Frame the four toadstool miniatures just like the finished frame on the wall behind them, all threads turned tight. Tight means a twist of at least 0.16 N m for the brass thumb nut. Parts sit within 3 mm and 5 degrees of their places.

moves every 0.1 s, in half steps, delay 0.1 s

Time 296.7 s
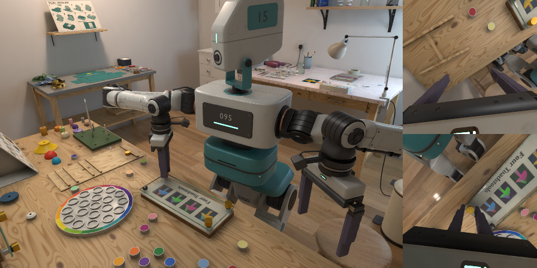C526 R463645465499600500508500400030e409586517 L568627373499600501470499595128e634584398

R500498500501392498500
R500500500501394498500
R500502500500394500500
R500502500499394502500e499508497
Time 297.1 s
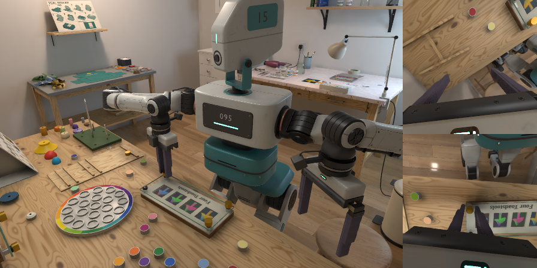C526 R463645466500600500578500438030e409589517 L568627373499600501470499595128e634584398

R500500500500392500500
R500500500502392501500
R500500500502394501500e501504492
R500500500500394500500
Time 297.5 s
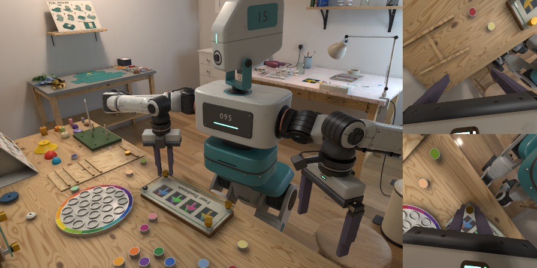C526 R463645465500600500599500515030e409591516 L568627373499600501470499595128e634584398

R500500500500400500500
R500500500500438500500
hold
R499500502500498500500
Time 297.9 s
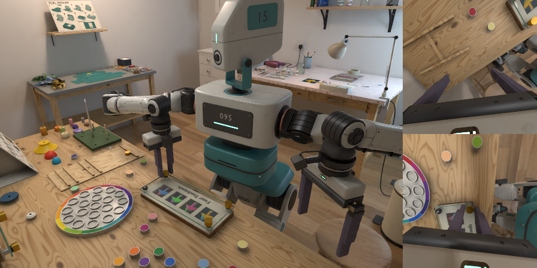C526 R463645465500600500581500559030e409592515 L568627373499600501470499595128e634584398

R499500502500500500482
R500500500
hold
hold
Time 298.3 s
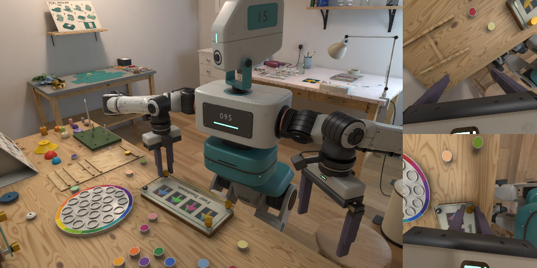C526 R463645465500600500581500559022e409592515 L568627373499600501470499595128e634584398

hold
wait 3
R500500500500542500500
R500500500500586500500
R500500500500598500500e501486503
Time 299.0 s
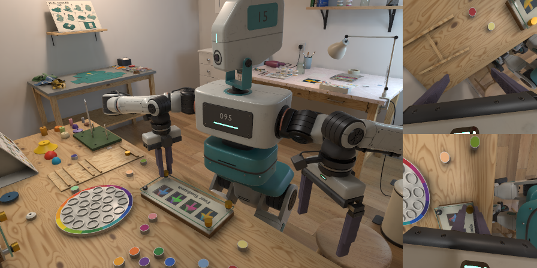C526 R463645466500600500592500540021e409592516 L568627373499600501470499595128e634584398

R500500500500598500500
R500500500500600500500
R500500500500600500500
R500502500500600500500e500488504
